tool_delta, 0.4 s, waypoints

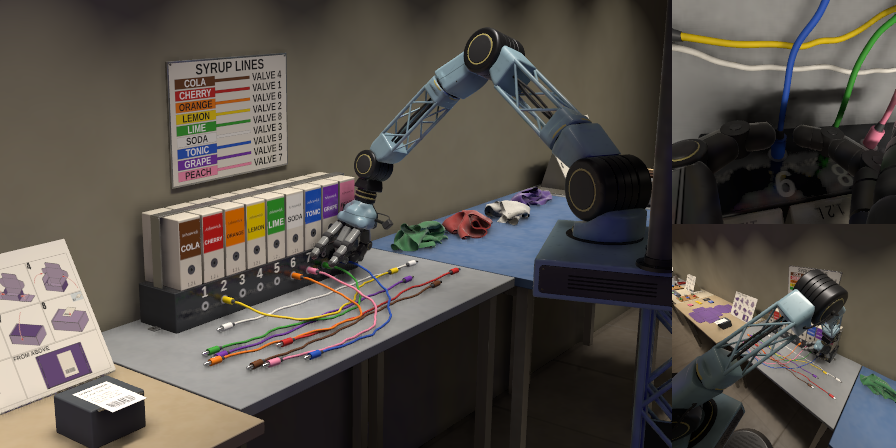R 33 735 2524, -25 96 -8, -57 -22 -79, 16, tips 0 -20 157, 30 121 161, 0 19 160, -30 124 157. Base. Camera 781, 0 24 97, 100 0 0

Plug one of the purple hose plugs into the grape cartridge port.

R518506467501499503501t500499501i500505496m500500500r500500500
